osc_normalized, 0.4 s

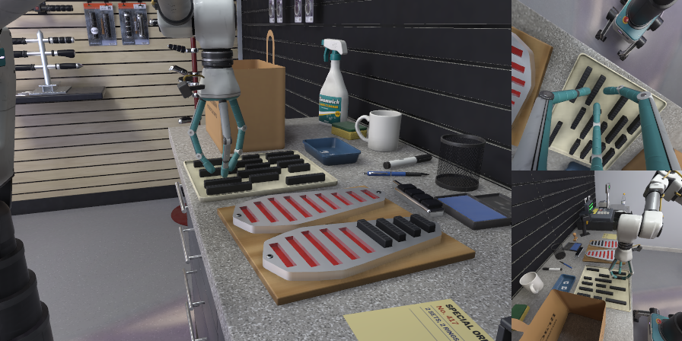R 480 -7 41, 0 0 -100, -14 99 0, 30, tips 0 -21 200, 18 11 200, -19 11 199. Base. Camera 432 -833 323, 13 94 -33, 99 -14 -1

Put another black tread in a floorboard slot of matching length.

[-0.006, -0.005, -0.067, 0.000, 0.000, 0.000, 0.65, 0.000, 0.000, 0.000, 0.000, 0.000, 0.000, 0.000, 0.000, 0.000, 0.000, 0.000, 0.000]
